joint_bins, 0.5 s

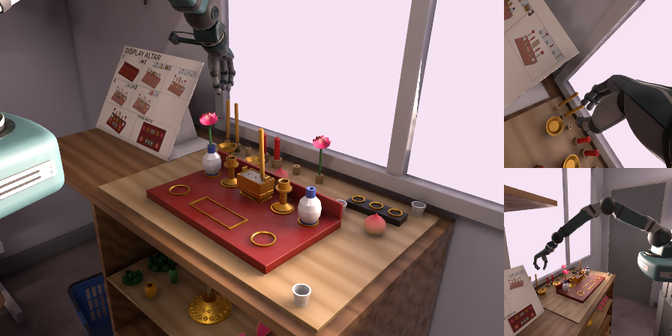R joints -5 54 73 14 -2, 780 72 215, 4 -1 -100, 99 10 4, 24, tips 15 27 124, 24 66 125, 6 67 125. Torso joints 828. Base. Camera -196 -553 509, 80 43 -42, 48 -88 1

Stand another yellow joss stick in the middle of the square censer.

124 184 37 159 133 68 128 127 129 128 129 129 128 129 129 128 128 128 128
